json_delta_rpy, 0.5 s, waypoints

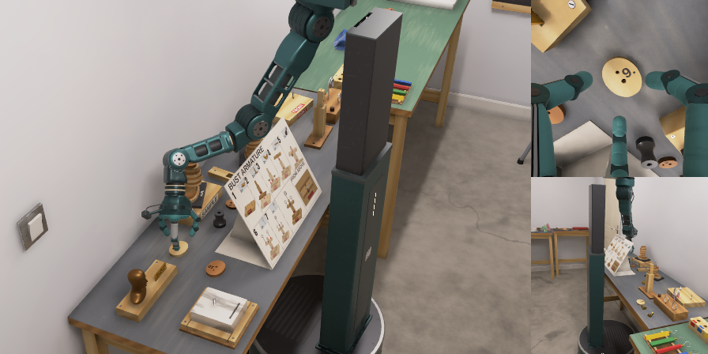R 271 458 59, 0 0 -100, 48 -88 0, 67, tips 0 -43 153, 36 21 152, -36 21 152. Base. Camera -726 1691 1409, 40 -71 -58, -87 -49 0

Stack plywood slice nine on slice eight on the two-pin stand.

{"arm": {"position": {"x": 0.0, "y": 0.0, "z": -34.0}, "rotation": {"roll": 0.3, "pitch": 0.7, "yaw": 0.1}, "grip": 0.43, "thumb": {"thumb_x": 0.0, "thumb_y": 3.0, "thumb_z": 0.0}, "index": {"index_x": -2.0, "index_y": -1.0, "index_z": 0.0}, "middle": {"middle_x": 2.0, "middle_y": -1.0, "middle_z": 0.0}}, "base": {"forward": -0.1, "left": 0.0, "turn_left": 0.0}}
